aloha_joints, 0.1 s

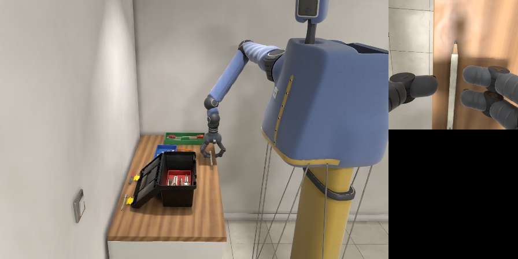R joints 73 94 -122 122 -45 -23 116, 308 -595 50, 1 0 -100, 99 -14 0, 26, tips 0 -29 158, 15 20 160, -15 19 160. Torso joints 909. Base. Camera 718 1294 1061, -14 -91 -39, -99 15 1
[1.266, 1.638, -2.129, 2.132, -0.777, -0.402, 2.026, 0.17, 0.000, -0.029, 0.158, 0.015, 0.020, 0.160, -0.015, 0.019, 0.160, 0.909, 0.000, 0.000, 0.000]

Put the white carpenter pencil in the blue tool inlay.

[1.265, 1.636, -2.130, 2.130, -0.776, -0.401, 2.027, 0.12, 0.000, -0.022, 0.158, 0.015, 0.019, 0.160, -0.015, 0.019, 0.160, 0.909, 0.000, 0.000, 0.000]
